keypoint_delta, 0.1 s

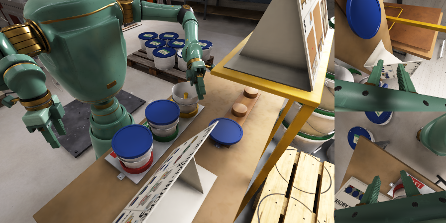R -349 415 342, 2 99 -13, -15 13 98, 46. L 120 433 561, 11 40 -91, 5 -91 -40, 32. Base. Camera 1432, -3 68 73, 100 4 0

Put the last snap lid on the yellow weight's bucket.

R500500500 L558506512491503500492503501 B500500500
